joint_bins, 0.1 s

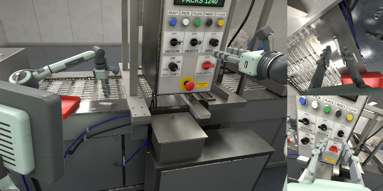R joints -26 134 36 62 16 51 -69, 685 -282 1321, 66 75 -5, 75 -65 8, 46. L joints -58 146 73 59 -70 96 -38, 681 269 1000, 14 -3 -99, -87 -48 -11, 27. Torso joints 238. Camera 58 -368 1446, 75 47 -46, 55 -83 4

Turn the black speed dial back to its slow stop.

127 130 128 127 130 123 133 101 129 127 127 130 128 126 136 60 128
